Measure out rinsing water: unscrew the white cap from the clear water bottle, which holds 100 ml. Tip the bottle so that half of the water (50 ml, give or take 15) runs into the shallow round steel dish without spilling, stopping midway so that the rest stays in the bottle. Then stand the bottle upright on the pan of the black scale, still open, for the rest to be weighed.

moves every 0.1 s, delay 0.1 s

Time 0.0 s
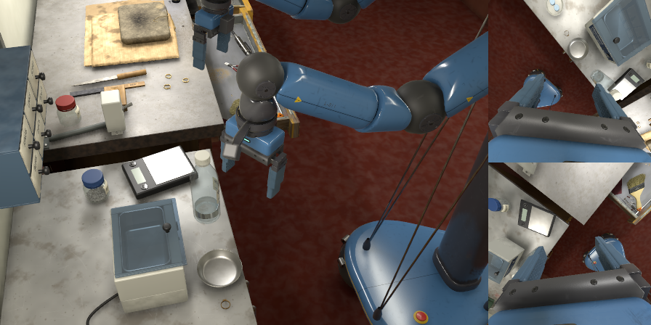C544 R474683524488599497550509586094e553655542 L498681418494600499421496561094e574651436

hold
R499499500499503501500 L499497504500498502500
R497498499498508503500 L496492509501495506500
R494496499496515505500 L492484518503490512500
R492494498494524508500 L487474527505483519500
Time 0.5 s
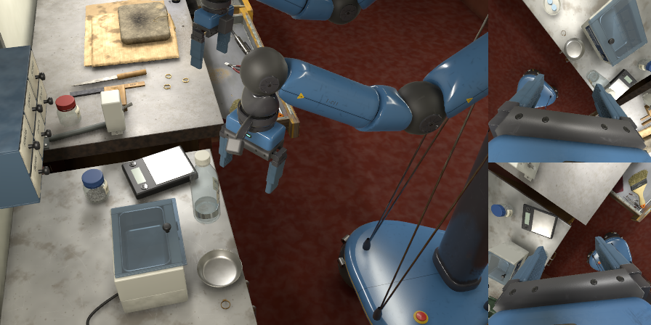C544 R473682523484599496557512581094e553656542 L496679421488599500418490556094e575652437

R490492498491530510500 L486469533507479524500
R489490498489531510500 L487468534510478526500
R490489498487531510500 L488469531513479527500
R490488497485532510500 L490471527515479527500
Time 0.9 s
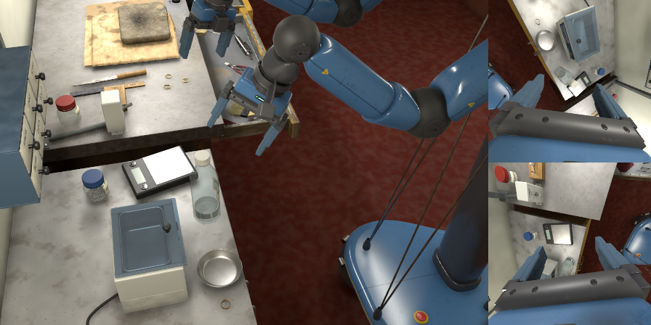C544 R469679522470595493581529551094e556659543 L491667433457590501414459530094e581660443

R490487497484531509500 L493473524517481527500
R491486498483530509500 L495474521519483526500
R492485498481529509500 L498476520522483521500
R493484498480529508500 L501478520526482514500
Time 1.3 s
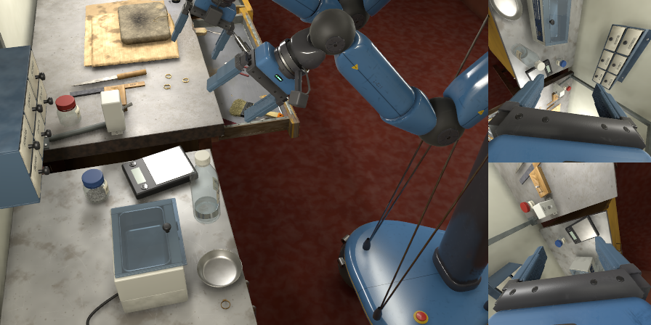C544 R464673521451586488587549494094e560662544 L487654445422562503438422487094e592670448

R494482499479528508500 L503480518529481507500
R495482499477526508500 L505484515530480501500
R495481499476525508500 L506488512531481499500
R496480500475525507500 L505492509531481498500
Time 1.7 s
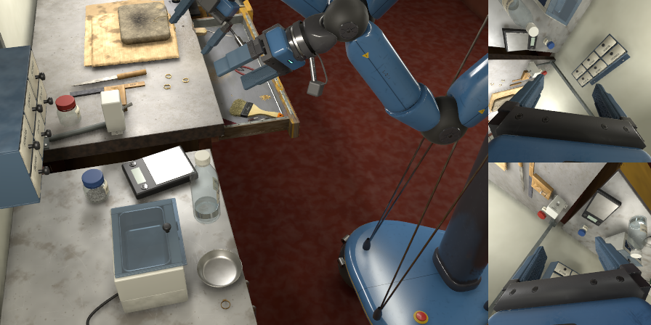C544 R461665521435575484568547444094e563666544 L489645453415553503457434438094e595672452

R498478499473523507500 L504496506532481498500
R499477499472522507500 L502498503532480498500
R500479500474520506500 L499500502529482498500
R501480500476517505500 L497502501526484499500
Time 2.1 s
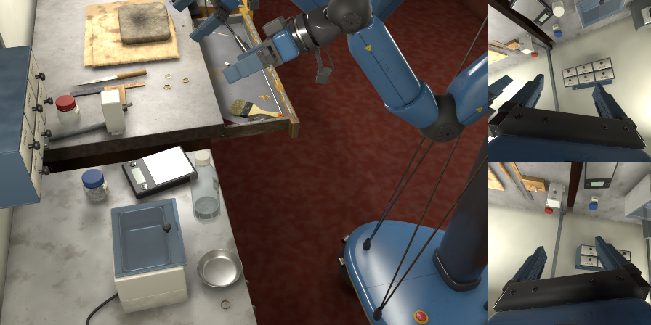C544 R460656520423561482538522410094e567669545 L490644455415553503480473406094e594672453

R501485500481512504500 L496503501520487499500
R501491500488507503500 L496503500513492499500
R501495500494504502500 L498501500507496500500
hold
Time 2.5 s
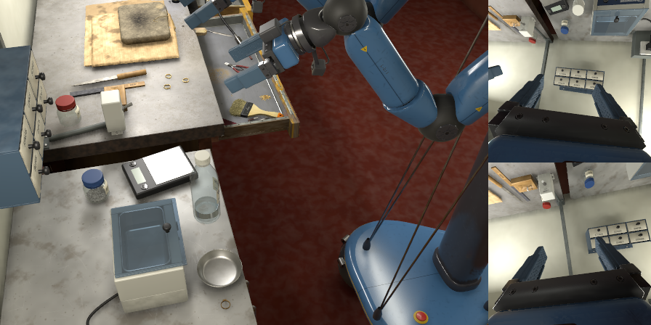C544 R461650520417553481523501403094e569670546 L488645455415553503495498400094e594671453

R500499500499500500500
L500500500
hold
R500501500 L500501500
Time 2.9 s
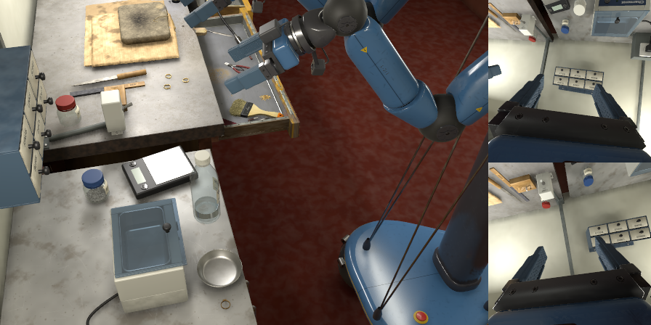C544 R461650520417552480522498402094e570671546 L488645455415553503496500400094e594672453

R500504500e500504500 L500504500e499504500
R501509500e500509500 L500508500e499509500
R501513500e500514500 L501512500e499513500
R500516500e499517500 L500516500e499517500
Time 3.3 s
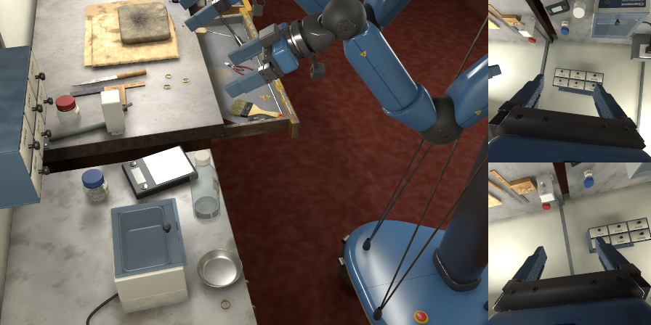C544 R461653520417552480522499402094e570673546 L488648455415553503496500400094e594674453

R500520500e500520500 L500520500e500520500
R500524500e501522500 L500524500e502522500
R500526500e502522501 L500526500e503523500
R500524500e502522500 L501524500e502522500
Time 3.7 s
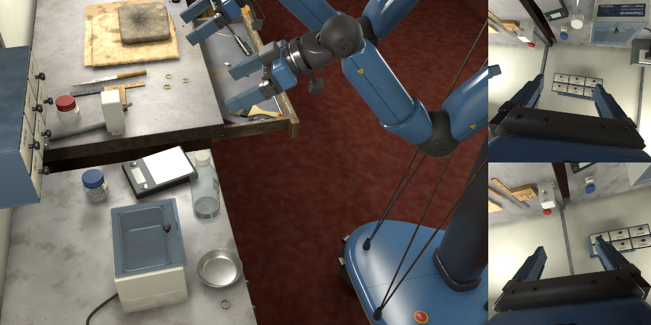C544 R461663520417552480522499402094e570681546 L488658455415553503496500400094e594682453

R501520500e500521500 L501520500e500521500
R501519500e499520500 L501519500e499520500
R500519500e500520500 L500520500e499520500
R500521500e500520500 L500521500e500520500
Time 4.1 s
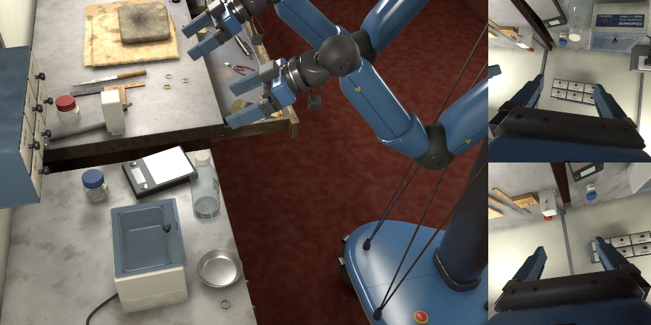C544 R461671520417552480522499402094e570691546 L488666455415553503496500400094e595692453

R500520500e500520500 L500520500e500520500
R500520500e500520500 L500520500e500520500
R501519500e499520500 L501519500e499520500
R501520500e500521500 L501520500e500521500
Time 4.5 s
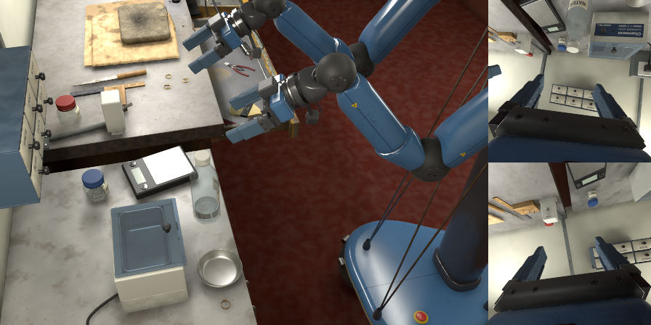C544 R461681520417552480522499402094e571700546 L488677455415553503496500400094e595701453

R500519500e499520500 L500519500e499520500
R500520500e500520500 L500521500e500520500
R500520500e500520500 L500520500e500520500
R500519500e499520500 L500518500e499519500
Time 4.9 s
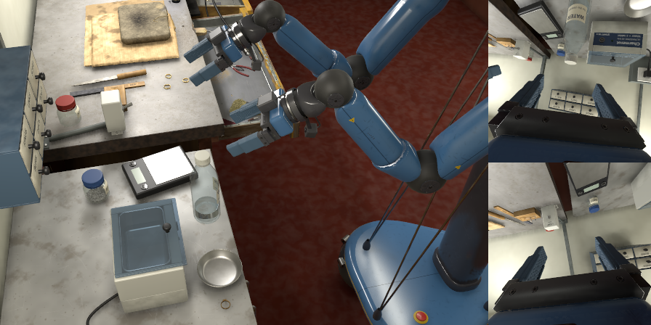C544 R461690520417552480522499402094e570709546 L488686455415553503496500400094e595710453

R501519500e499520500 L500518500e499519500
R501520500e500520500 L501520500e500520500
R500520500e500520500 L501521500e500521500
R500519500e499520500 L500520500e499520500
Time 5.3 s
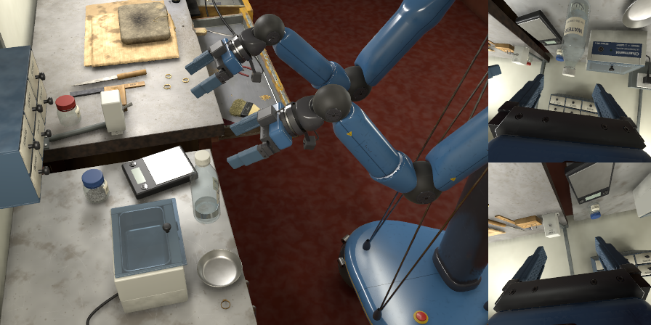C544 R461699520417552480522499402094e571718546 L488695455415553503496500400094e595719453

R500520500e500521500 L500520500e500520500
R500521500e500520500 L500520500e500520500
R501520500e500520500 L501520500e500520500
R501519500e500520500 L501519500e499520500
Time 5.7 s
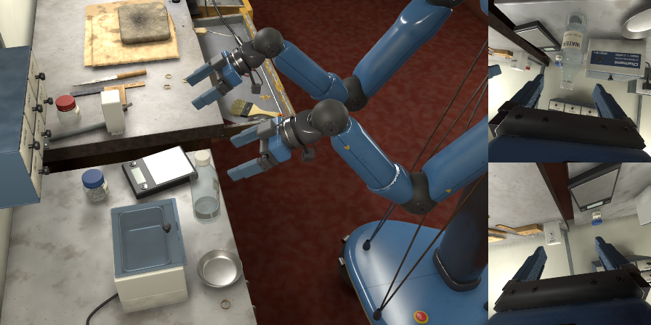C544 R461708520417552480522499402094e570727546 L488704455415553503496500400094e595728453

R500520500e500520500 L500520500e499520500
R500519500e499520500 L500519500e499519500
R500516500e498519500 L500516500e497518500
R500511500e497516499 L500511501e496515500
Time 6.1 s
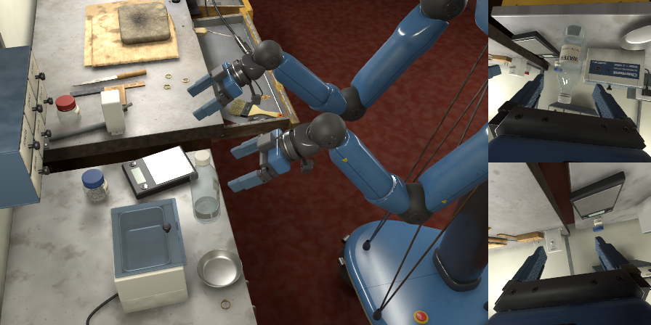C544 R461717520417552480522499402094e570736546 L488712455415553503496500400094e595737453

R500507500e498510500 L501507501e497510500
L501503500
hold
R501500500
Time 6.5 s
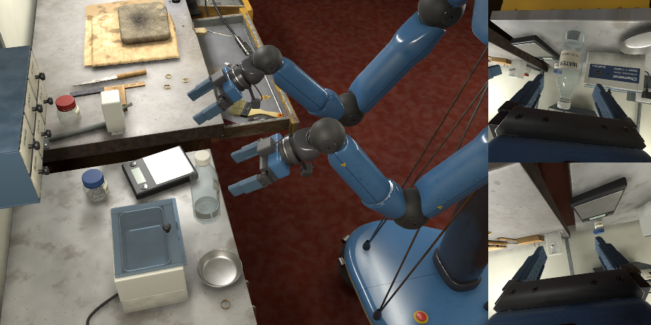C544 R461719520417552480522499402094e569740546 L488715455415553503496500400094e594741453

hold
hold
L496505500
L492510501
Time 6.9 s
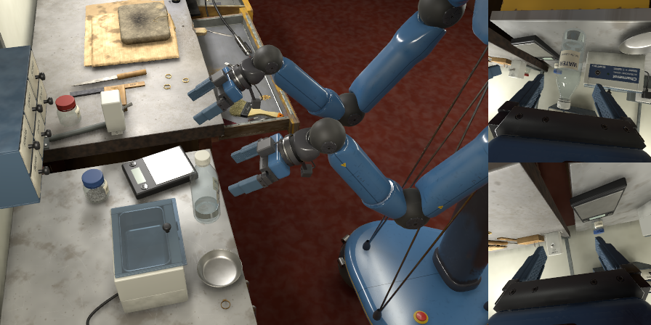C544 R461719520417552480522499402094e570740546 L488715455415553503496500400094e594741453

L485517501
L477523502
L472524502
L470521502
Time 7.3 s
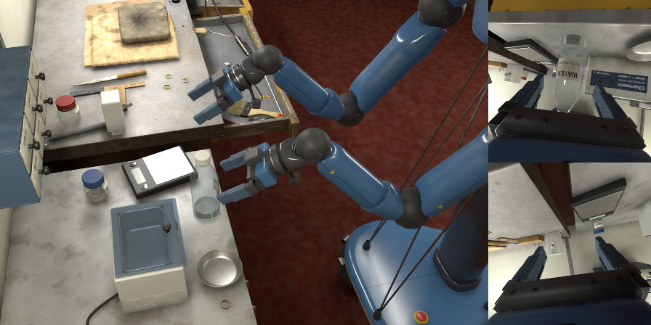C544 R461719520417552480522499402094e570740546 L480724456415553503496500400094e594741453

L474517501
L479514501500500500500
L486509501
L492505501
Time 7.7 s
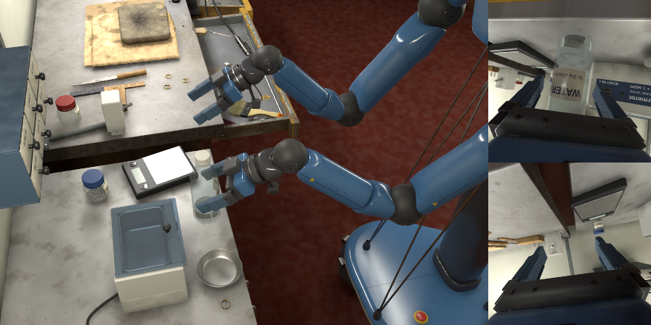C544 R461720520417552480522499402094e570740546 L469731456415553503496500400094e590738453

hold
hold
L500500500500500500495
L500500500
hold
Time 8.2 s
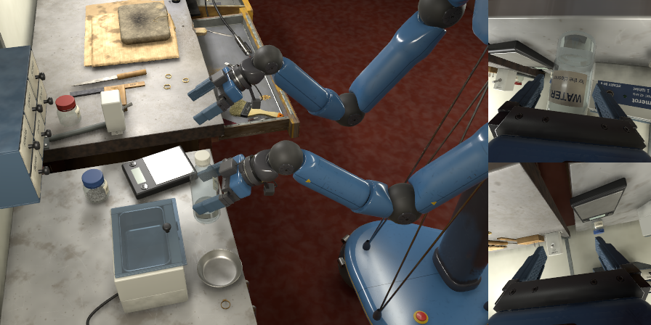C544 R461720520417552480522499402094e570740546 L468732456415553503496500400094e589737453

hold
L501500500500500500495
hold
L500500500500500500495
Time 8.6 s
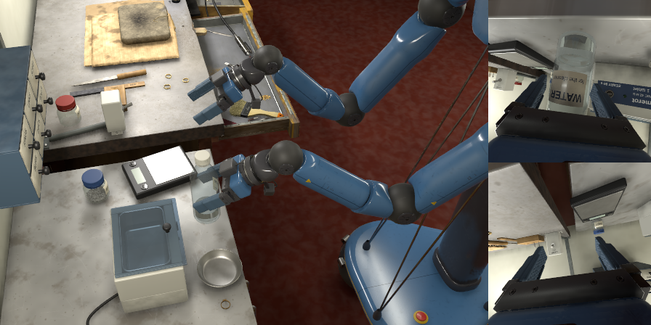C544 R461720520417552480522499402094e570740546 L468732456415553503496500400084e589737453

hold
L500499500500500500495
hold
L500499500500500500495
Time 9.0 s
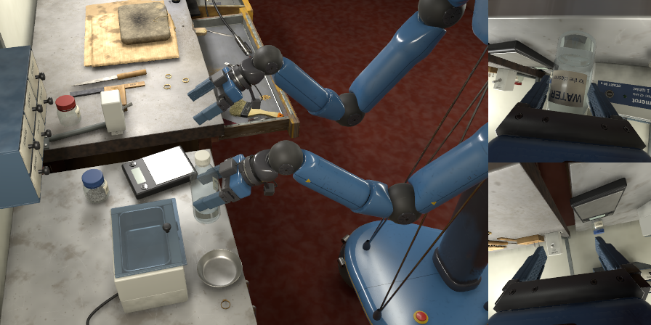C544 R461720520417552480522499402094e570740546 L468732456415553503496500400074e589737453

hold
L501500500500500500495
hold
L500500500500500500495
